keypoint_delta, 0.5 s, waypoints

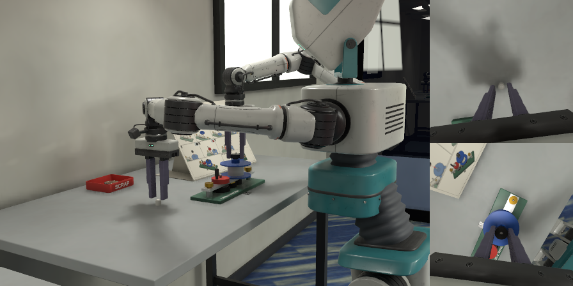R 64 280 1548, 0 100 0, 97 0 -25, 33. L -175 362 1364, 0 100 1, -86 -1 52, 32. Base. Camera 394, 0 15 99, 100 2 0

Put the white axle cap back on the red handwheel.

R499500500488500504512500495 L499517500528500483474499516
